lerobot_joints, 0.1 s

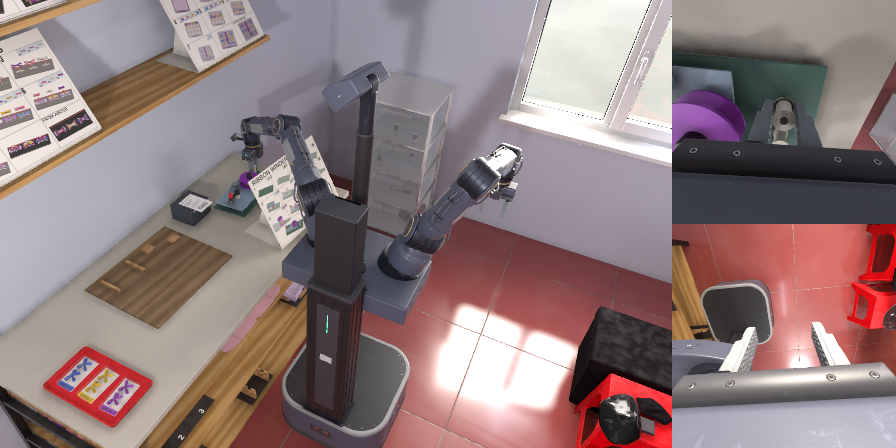R joints -16 -12 -29 112 -26 75 -6, 296 -365 306, 0 0 -100, -1 -100 0, 62. L joints 42 59 -36 43 21 66 31, 404 700 54, -1 0 -100, 100 7 -1, 23. Torso joints 536. Base. Camera -1273 -493 1441, 70 32 -64, 45 -89 4
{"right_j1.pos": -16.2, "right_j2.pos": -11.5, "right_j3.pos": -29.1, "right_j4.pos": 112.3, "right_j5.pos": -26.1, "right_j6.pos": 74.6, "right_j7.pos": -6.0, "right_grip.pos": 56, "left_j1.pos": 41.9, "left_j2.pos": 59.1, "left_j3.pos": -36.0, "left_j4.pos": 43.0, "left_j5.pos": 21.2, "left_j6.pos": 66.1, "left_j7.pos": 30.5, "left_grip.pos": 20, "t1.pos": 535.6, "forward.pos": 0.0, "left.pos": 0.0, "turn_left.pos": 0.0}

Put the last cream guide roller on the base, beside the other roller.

{"right_j1.pos": -16.2, "right_j2.pos": -11.5, "right_j3.pos": -29.0, "right_j4.pos": 112.3, "right_j5.pos": -26.1, "right_j6.pos": 74.6, "right_j7.pos": -6.0, "right_grip.pos": 56, "left_j1.pos": 42.0, "left_j2.pos": 59.4, "left_j3.pos": -35.9, "left_j4.pos": 43.2, "left_j5.pos": 21.2, "left_j6.pos": 65.6, "left_j7.pos": 30.5, "left_grip.pos": 12, "t1.pos": 535.6, "forward.pos": 0.1, "left.pos": 0.0, "turn_left.pos": 0.0}
